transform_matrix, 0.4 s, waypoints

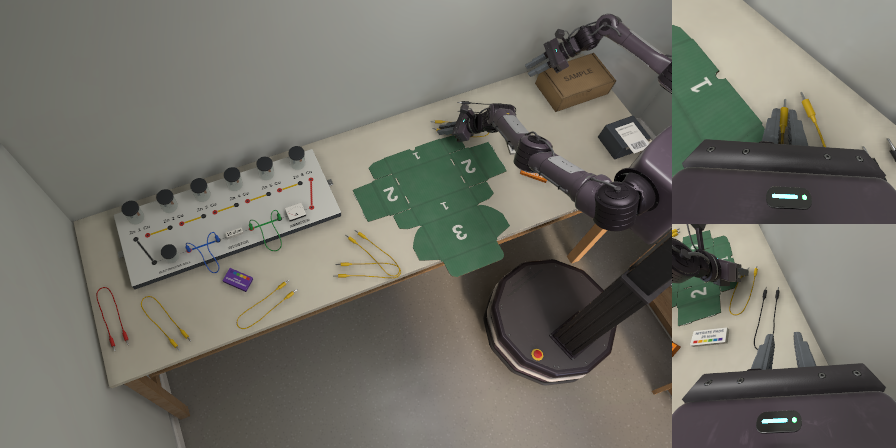R 680 -229 1002, 38 66 -64, 86 -50 -1, 27. L 726 130 875, 66 40 -64, 52 -85 0, 11. Base. Camera -68 1201 2612, 37 -27 -89, -60 -80 0
right matrix: 0.328 0.864 0.382 0.680 0.552 -0.504 0.664 -0.229 0.766 -0.007 -0.643 1.002; gripper: 0.027
left matrix: 0.549 0.519 0.655 0.726 0.333 -0.855 0.397 0.130 0.766 0.000 -0.642 0.875; gripper: 0.011
base: 0.000 0.000 0.000

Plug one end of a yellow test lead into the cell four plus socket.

right matrix: 0.405 0.796 0.449 0.675 0.523 -0.605 0.600 -0.205 0.750 -0.009 -0.662 1.001
left matrix: 0.550 0.518 0.655 0.726 0.333 -0.855 0.397 0.130 0.766 0.000 -0.643 0.896; gripper: 0.000
